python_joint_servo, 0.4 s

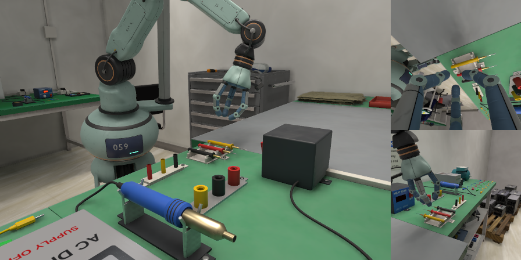R joints -45 30 91 -20 70 81, 353 293 113, -5 -34 -94, 90 -42 10, 28, tips 0 -22 147, 19 11 147, -19 11 147. Torso joints 211. Base. Camera 1110 -83 288, -91 33 -26, 35 94 -3
arm.servo_j([-0.783, 0.518, 1.584, -0.350, 1.228, 1.413])
arm.gripper.move(0.028)
arm.move_thumb(0.000, -0.022, 0.147)
arm.move_index(0.019, 0.011, 0.147)
arm.move_middle(-0.019, 0.011, 0.147)
torso.move(0.211)
base.move(0.000, 0.000, 0.000)

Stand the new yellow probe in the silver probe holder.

arm.servo_j([-0.758, 0.580, 1.526, -0.383, 1.263, 1.705])
arm.move_thumb(0.000, -0.023, 0.147)
